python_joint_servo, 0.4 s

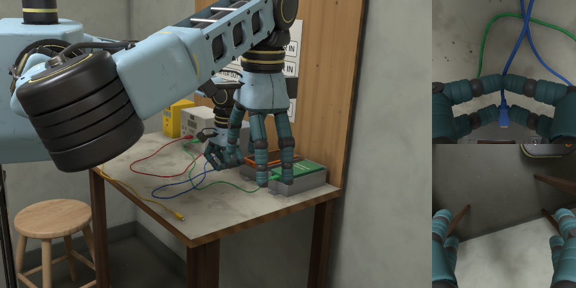R joints 154 86 -131 123 -74 107 128, 354 -354 283, 0 0 -100, 0 100 0, 112, tips 19 -66 131, 19 66 131, -19 66 131, -19 -66 131. L joints 76 44 -93 94 81 -79 -18, 481 190 40, -3 0 -100, -36 93 1, 0, tips 19 5 108, 19 -7 108, -19 -12 107, -19 12 107. Torso joints 672. Base. Camera 102 -947 520, 29 90 -32, 96 -29 2
right.servo_j([2.686, 1.492, -2.288, 2.140, -1.290, 1.861, 2.230])
right.gripper.move(0.112)
right.move_thumb(0.019, -0.066, 0.131)
right.move_index(0.019, 0.066, 0.131)
right.move_middle(-0.019, 0.066, 0.131)
right.move_ring(-0.019, -0.066, 0.131)
left.servo_j([1.330, 0.773, -1.620, 1.647, 1.407, -1.385, -0.311])
left.gripper.move(0.000)
left.move_thumb(0.019, 0.005, 0.108)
left.move_index(0.019, -0.007, 0.108)
left.move_middle(-0.019, -0.012, 0.107)
left.move_ring(-0.019, 0.012, 0.107)
torso.move(0.672)
base.move(0.000, 0.000, 0.000)

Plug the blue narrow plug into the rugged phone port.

right.servo_j([2.686, 1.496, -2.288, 2.142, -1.291, 1.862, 2.230])
left.servo_j([1.324, 0.685, -1.607, 1.462, 1.413, -1.369, -0.446])
left.move_thumb(0.019, -0.001, 0.104)
left.move_index(0.019, 0.002, 0.102)
left.move_middle(-0.019, -0.005, 0.103)
left.move_ring(-0.019, 0.006, 0.103)
